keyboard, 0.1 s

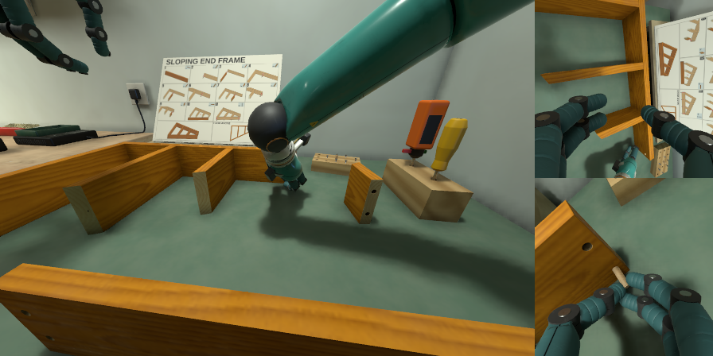R 57 209 437, 22 70 68, 73 35 -59, 0, tips 0 -6 145, 12 10 147, -12 2 144. L -275 -58 324, -1 85 53, 29 -50 81, 36, tips 0 27 145, 12 -26 147, -12 -26 147. Base. Head 0 25. Camera 236, 0 42 91, 100 0 0

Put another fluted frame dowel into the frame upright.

R> thumb 0 -1 0 index 0 1 0 middle 0 1 0 L> x1
